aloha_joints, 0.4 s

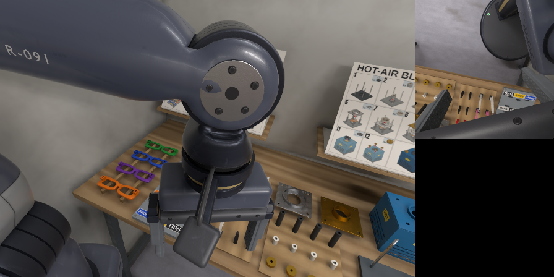R joints 102 -3 103 0 80 -97, 3 -269 295, -1 0 -100, 8 100 0, 110. Torso joints 494. Camera -154 -221 568, 81 -19 -55, -18 -98 8
[1.773, -0.057, 1.799, -0.007, 1.401, -1.695, 1.00, 0.494]

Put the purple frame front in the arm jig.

[1.432, -0.050, 1.896, 0.005, 1.290, -1.261, 1.00, 0.494]
